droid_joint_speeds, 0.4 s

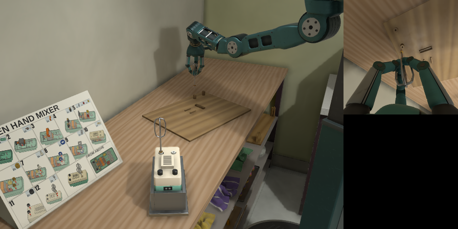R joints -8 62 41 -31 -77 -129, 709 33 159, 0 0 -100, -73 68 0, 0, tips 0 -2 150, 7 4 152, -9 5 152. Torso joints 677. Base. Camera -552 998 702, 75 -49 -45, -55 -84 -1

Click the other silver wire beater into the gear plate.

[0.00, 0.01, 0.00, 0.00, -0.02, -0.01, 0.96, 0.000, 0.000, 0.000, 0.000, 0.000, 0.000, 0.000, 0.000, 0.000, 0.097, 0.000, 0.000, 0.000]
